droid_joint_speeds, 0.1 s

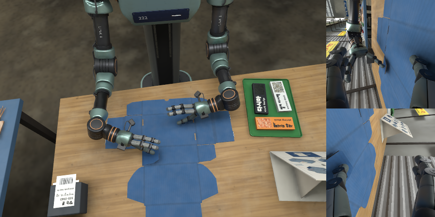R joints 23 5 76 79 -74 -77, 619 -63 100, 34 92 -21, 7 20 98, 126, tips 0 -75 146, 12 74 147, -12 74 147. L joints 7 4 98 75 -87 -74, 483 35 80, 13 -94 -30, -3 30 -95, 125, tips 0 69 147, 12 -74 147, -12 -74 147. Torso joints 661. Base. Camera 853 8 922, -44 -3 -90, 5 100 -5

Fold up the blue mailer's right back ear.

[0.08, 0.37, 0.12, 0.26, -0.13, 0.22, 0.00, 0.000, 0.000, 0.000, 0.000, 0.000, 0.000, 0.000, 0.000, 0.000, 0.00, 0.01, -0.01, 0.01, 0.00, 0.00, 0.00, 0.000, 0.000, 0.000, 0.000, 0.000, 0.000, 0.000, 0.000, 0.000, 0.000, 0.000, 0.000, 0.00]
